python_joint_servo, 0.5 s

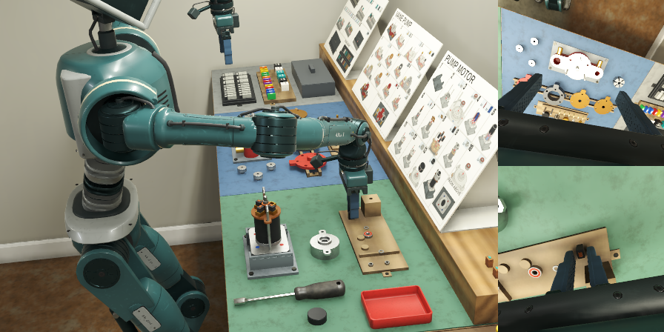R joints 89 26 -111 72 96 -69 51, 549 -162 31, 0 0 -100, 11 99 0, 19. L joints 0 116 18 120 -59 91 -146, 327 349 302, 0 0 -100, 0 100 0, 110. Torso joints 429. Base. Camera 153 -1460 845, 10 89 -45, 98 -15 -8
right.servo_j([1.560, 0.452, -1.945, 1.261, 1.680, -1.209, 0.896])
right.gripper.move(0.019)
left.servo_j([-0.004, 2.030, 0.307, 2.095, -1.027, 1.581, -2.542])
left.gripper.move(0.110)
torso.move(0.429)
base.move(0.000, 0.000, 0.000)

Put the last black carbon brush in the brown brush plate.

right.gripper.move(0.014)
